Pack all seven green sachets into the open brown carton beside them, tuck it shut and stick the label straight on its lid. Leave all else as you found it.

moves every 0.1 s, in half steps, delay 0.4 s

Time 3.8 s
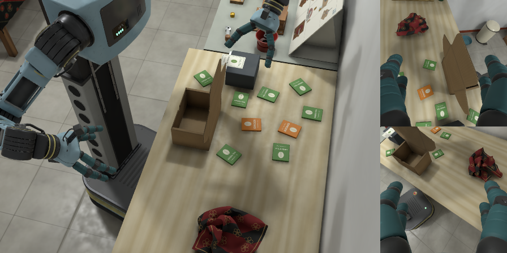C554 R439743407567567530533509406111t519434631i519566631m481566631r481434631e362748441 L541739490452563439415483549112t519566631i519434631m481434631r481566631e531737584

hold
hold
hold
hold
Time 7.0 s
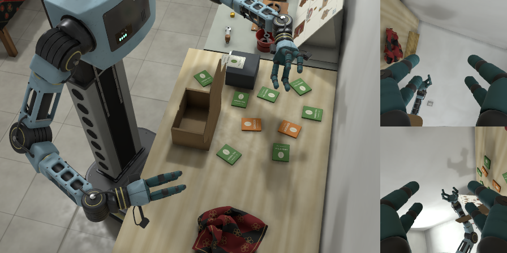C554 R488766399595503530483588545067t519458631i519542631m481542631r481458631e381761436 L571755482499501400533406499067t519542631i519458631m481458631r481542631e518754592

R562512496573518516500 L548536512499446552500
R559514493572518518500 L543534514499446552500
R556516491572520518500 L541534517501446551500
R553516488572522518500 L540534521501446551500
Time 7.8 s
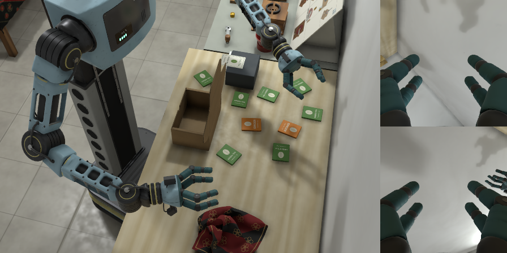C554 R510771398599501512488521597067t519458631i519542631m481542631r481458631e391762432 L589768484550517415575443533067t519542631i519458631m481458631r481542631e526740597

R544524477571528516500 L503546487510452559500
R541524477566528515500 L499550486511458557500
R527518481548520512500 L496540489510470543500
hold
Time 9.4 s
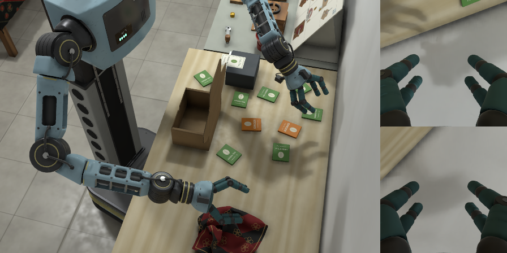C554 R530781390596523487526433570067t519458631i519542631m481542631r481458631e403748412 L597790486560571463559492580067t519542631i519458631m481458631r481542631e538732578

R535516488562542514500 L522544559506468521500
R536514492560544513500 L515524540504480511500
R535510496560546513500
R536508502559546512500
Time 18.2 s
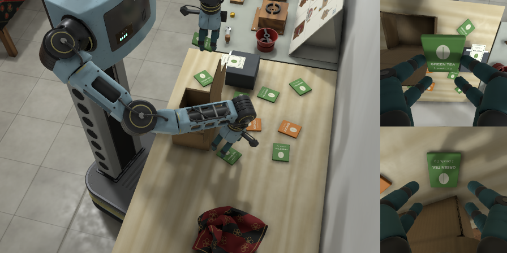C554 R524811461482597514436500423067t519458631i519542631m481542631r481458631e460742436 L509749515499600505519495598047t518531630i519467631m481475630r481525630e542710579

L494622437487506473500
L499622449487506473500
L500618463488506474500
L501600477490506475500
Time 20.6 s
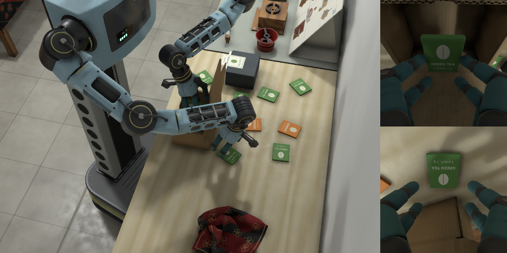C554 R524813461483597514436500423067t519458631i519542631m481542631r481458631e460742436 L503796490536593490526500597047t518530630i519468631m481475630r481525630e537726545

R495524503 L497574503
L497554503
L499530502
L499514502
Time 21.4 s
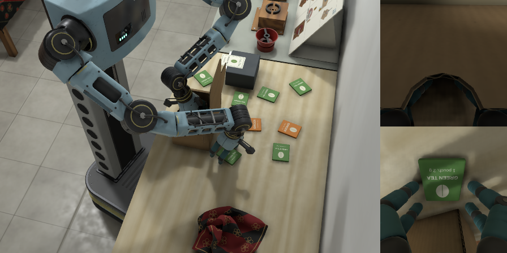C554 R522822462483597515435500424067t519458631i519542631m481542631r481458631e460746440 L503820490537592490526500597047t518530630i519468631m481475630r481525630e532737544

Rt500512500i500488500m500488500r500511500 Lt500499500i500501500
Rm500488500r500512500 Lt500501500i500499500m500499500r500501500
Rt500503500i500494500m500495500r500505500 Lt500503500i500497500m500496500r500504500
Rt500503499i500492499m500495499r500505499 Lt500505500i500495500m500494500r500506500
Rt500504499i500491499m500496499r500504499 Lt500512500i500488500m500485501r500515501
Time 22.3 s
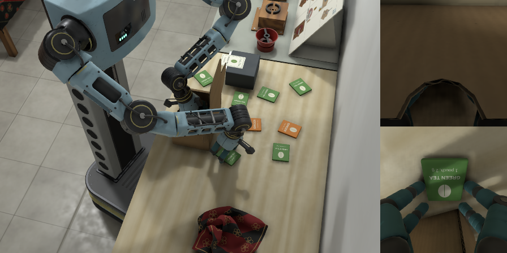C554 R522822462483598514435500424053t519467631i519536631m481531631r481469631e460746440 L503820490537592490526500597054t518534630i519464631m481471630r481529630e532738544

R499500502 L500496500t500500501
R500486500t500504500i500491500m500499500r500502500 L499478502
R501466498 L499452502
R505436494500496497500 L497418500
R506412490501488496500 L497394500503500500500e521450500
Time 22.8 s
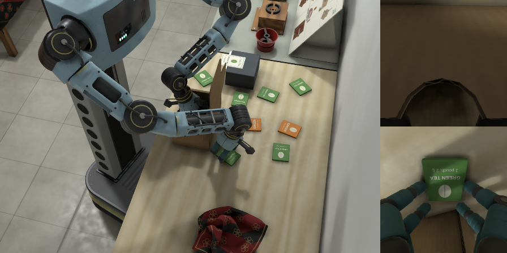C554 R522822462483598514435500424051t519468630i519536631m481527630r481472630e460746440 L503820490537592490526500597068t518542630i519458631m481459631r481541631e532738544

R506390484501478493500 L497386503509502505500e524442503
R504376477501468490500 L496388507515506510500
R498366469501456487500e493448444 L494390522524508518500
R492364464499448486500e487444441 L494388540531512525500
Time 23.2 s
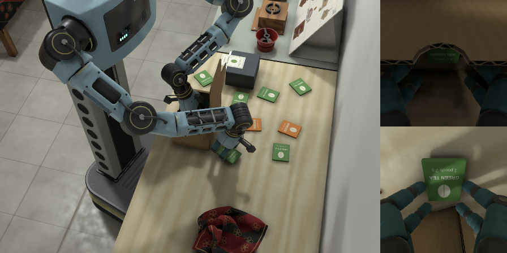C554 R523818461484598515435500424049t519468631i519534631m481527630r481473630e459745438 L503814490536593490526500597068t518542631i519458631m481459631r481541631e534735545

R481368457500438484500e480444440 L497388564533514529500
R476376455500432484500e473448442 L503392582532514530500
R469390454500428484500 L515400598529514528500
R462404456498426485500 L529412607525514527500
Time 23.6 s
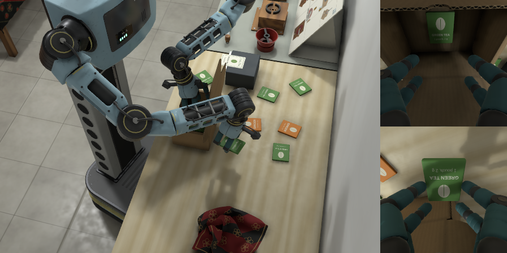C554 R524799458487598512448504414048t519468631i519533631m481527630r481473630e458739430 L502795492531595495528495596068t518542631i519458631m481458631r481542631e538726546

R457420458496426486500 L547428613521514524500
R455432461495426488500 L562444615517514523500
R451442465495426488500 L578462611514514520500
R450450469494424489500 L592480604511516518500
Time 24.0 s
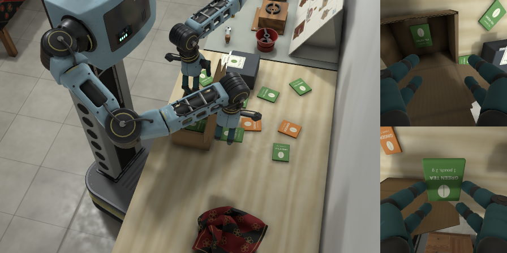C554 R522781451493599509478507403047t519469631i519533631m481527630r481473630e453730419 L502780501518598508536486592068t518542631i519458631m481458631r481542631e542717557

R449460474494424489500 L606498595507516514500
R449468477492424491500 L615512584504516511500
R448476481491426489500 L621524571499516507500
R448482487489426491500e450480475 L625536561498516506500
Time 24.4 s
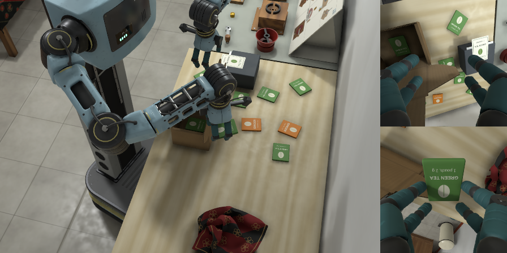C554 R515767444499600505520505402047t519469631i519532631m481527630r481473630e446725411 L510768520505598517546482587068t518542631i519458631m481458631r481542631e542711581

R450488493488424492500 L628546548495516503500
R450494499490424494500 L630554536492516501500
R452500506488426495500 L629560525489518498500
R454506513488426495500 L629564514488518495500
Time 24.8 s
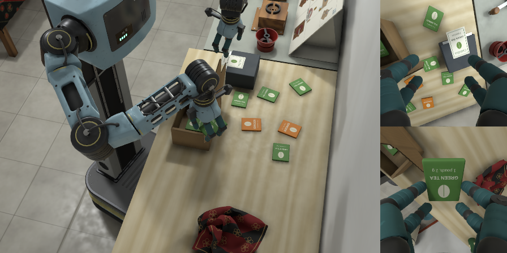C554 R507760440506600501563497422047t519469631i519532631m481527630r481473630e437723406 L530768536498598519556485581068t518542631i519458631m481458631r481542631e534710601

R457512519486426495500 L625568506487518494500e515510476
R461518527486426495500 L625572497485518492500
R466524536486426495500 L621576489482518490500
R469528545486426498500 L618580483481520489500
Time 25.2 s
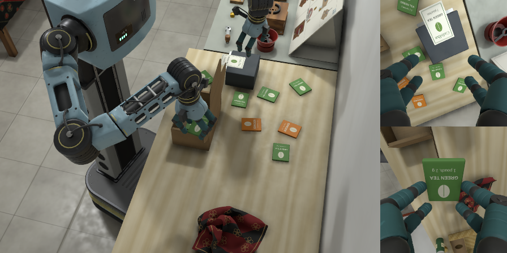C554 R499759439511599498589489456047t519469631i519532631m481527630r481473630e428721403 L551777542497599515564491576068t518542631i519458631m481458631r481542631e531711606

R475536556486426498500 L615582475479522487500
R482542566484426500500 L609584470478524486500
R491548577484428500500 L598582466475524483500
R499554587484428500500 L584578467473524482500
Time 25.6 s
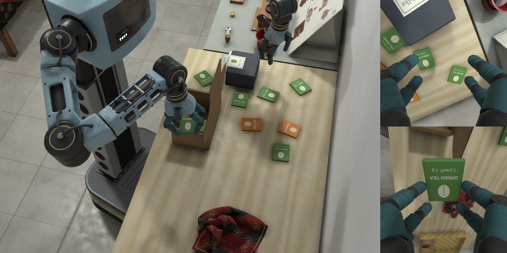C554 R493762443516599495599484498047t519469631i519532631m481527630r481473630e423721401 L572788541499600507571496570068t518542631i519458631m481458631r481542631e534714601

R510560599484428500500e578530536 L559562475475522483500
R519566609484428500500e592526546 L534542485479518484500
R529568613486432501500e597528556 L515524495486512488500
R536570614486434501500 L505510497
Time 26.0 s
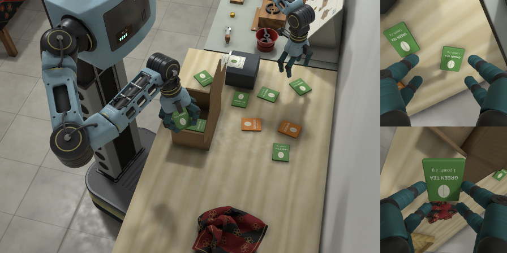C554 R490768453519598493590485541047t519469631i519532631m481527630r481473630e426724403 L590802536504600495580500560068t518542631i519458631m481458631r481542631e538720591

R541572608487438502500
R545570598490442502500
R538564575493448502500
R529552552496458502500
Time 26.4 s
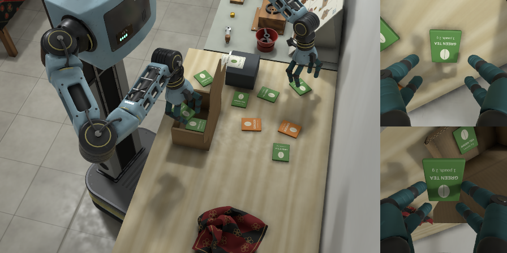C554 R493779470521597492567491574047t519469631i519532631m481527630r481473630e441729410 L598811533510598482586500551068t518542631i519458631m481458631r481542631e538725587

R515532529497472500500
hold
R500504503
hold
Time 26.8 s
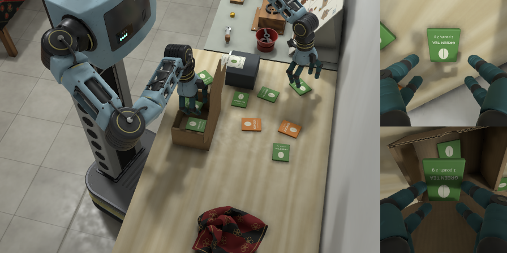C554 R501791487522597493538498593047t519469631i519532631m481527630r481473630e454734422 L599811532512597480586500550068t518542631i519458631m481458631r481542631e538726587

hold
hold
hold
hold
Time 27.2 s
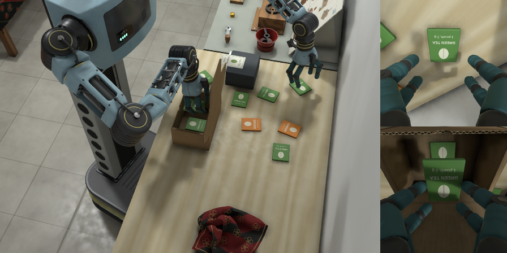C554 R503795490522597494526500597047t519469631i519532631m481527630r481473630e457734425 L599811532512597481586500550068t518542631i519458631m481458631r481542631e538726587

L496496499
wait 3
R496522499 L500518497
R496546499499500502500 L504536495
R497574500 L505548494
R498588499 L504546495
R498592499 L504542495
R496584499 L501536496
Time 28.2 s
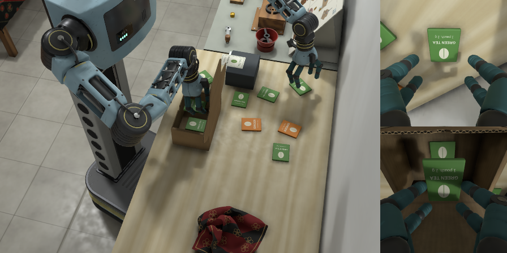C554 R503796490522597494526500596047t519469631i519532631m481527630r481473630e457735425 L599812532512597480586500550068t518542631i519458631m481458631r481542631e538726587

R496566499 L498522496
R496548499 L497510497
R496528499
R497514500
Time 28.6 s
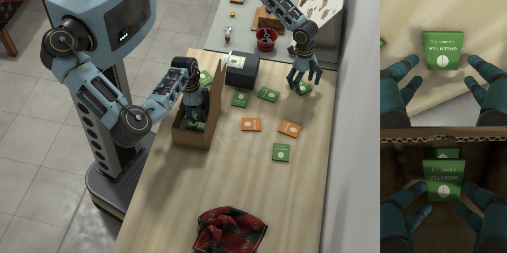C554 R503807490521598493526501596047t519469631i519532631m481527630r481473630e456740428 L600819531511597480586500550068t518542631i519458631m481458631r481542631e537730581

hold
hold
hold
Lt500499499
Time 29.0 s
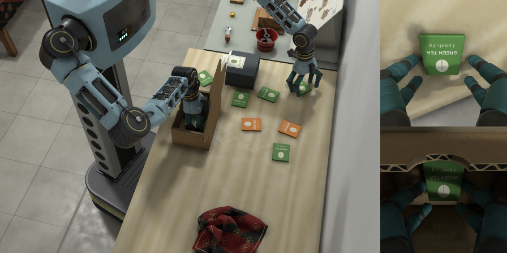C554 R503819490521597493526501596047t519469631i519532631m481527630r481473630e454744430 L600822531512597481586500550068t518542631i519458631m481458631r481542631e537732579

hold
hold
R501500498
Lt500500501i500500501
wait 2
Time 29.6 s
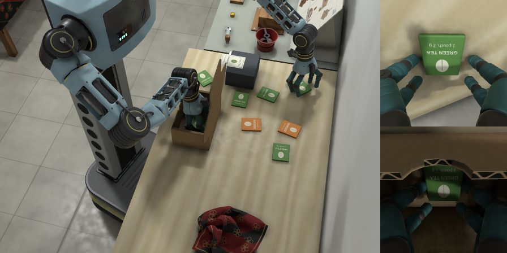C554 R503819490521597494526501596047t519469631i519532631m481527630r481473630e454744430 L600822531511597481586500550068t518542631i519458631m481458631r481542631e537732579

hold
Rt500503500i500496499 Lt500494500i500506500m500506500r500494500
Rt500501500i500499500 Lt500488500i500512500m500512500r500488500
Rt500499500i500501500m500501500r500499500
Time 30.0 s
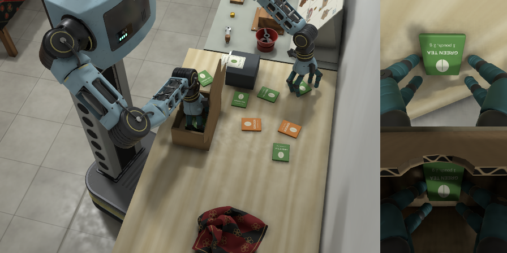C554 R503819490522597494526501596047t519469631i519532631m481527630r481473630e454744430 L600822531511597481586500550067t518542631i519459631m481458631r481542631e537732579

Rt500497500i500503500m500504500r500496500 Lt500498500i500505500m500504500r500496500
Rt500494500i500505500m500506500r500494500 Lt500497499i500507499m500505499r500495499
Rt500488500i500512500m500514501r500486501 Lt500496499i500508499m500505499r500495499
Rt500492500i500508500
Ri500505500r500490500
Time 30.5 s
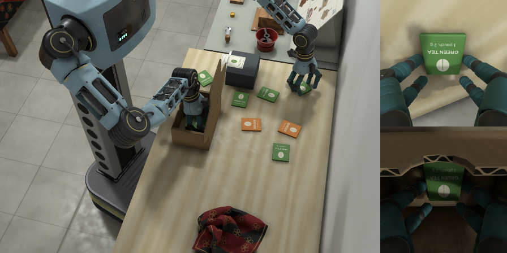C554 R503819490522597494526501596049t519468631i519533631m481527630r481473630e454744430 L600822531511597481586500550054t518534631i519464631m481468631r481532631e537732579

Rm500505500
hold
R497494500r500499500 L499500502
R497476500 L497486503e505486507
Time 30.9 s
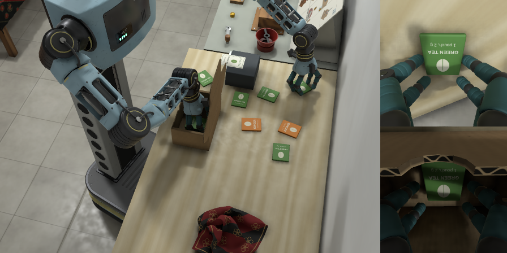C554 R503819490522597494526501596066t519459631i519541631m481537631r481463631e454744430 L600822531511597481586500550052t518533631i519464631m481472630r481528630e537732579

R498452499e509476487 L495468506501500498500
R498422499 L489442509507498501500t500496500i500507500m500502500r500498500
R496400499 L480420511513498501500
R492398493500498497500 L461400514519498503500
R487410478498496496500 L442390515523498504500
